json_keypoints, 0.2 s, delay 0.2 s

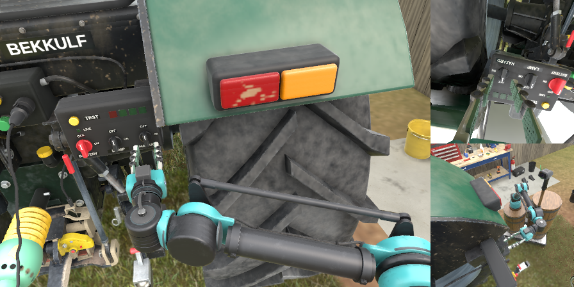R 77 830 1354, 71 71 0, -71 71 0, 40. Camera -331 288 1838, 64 49 -59, 57 -82 -7
{"arm": {"points": [-8.1, 744.8, 1354.3, 98.1, 808.4, 1354.2, 55.5, 851.0, 1354.1]}}

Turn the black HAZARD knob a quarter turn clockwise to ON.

{"arm": {"points": [18.7, 776.2, 1351.1, 120.7, 844.0, 1351.5, 86.6, 878.1, 1351.6]}}
